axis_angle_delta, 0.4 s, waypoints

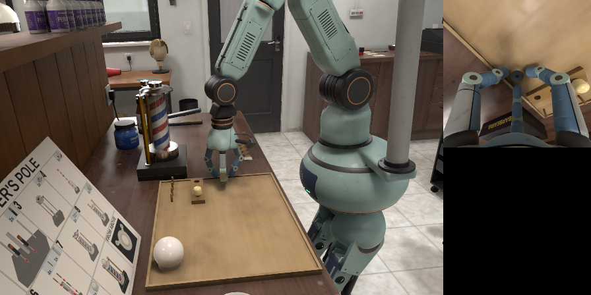R 376 95 36, 0 0 -100, 92 39 1, 35, tips 0 -25 146, 22 13 146, -22 13 146. Base. Camera 454 982 494, -8 -92 -39, -99 10 -3

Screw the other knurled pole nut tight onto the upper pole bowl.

position: 0.0 0.0 -1.1; rotation: 0.56 0.79 -0.25 0.1; gripper: 3.5; index: 0.1 -0.1 0.0; middle: 0.0 0.1 0.0
base: 0.0 0.0 0.0
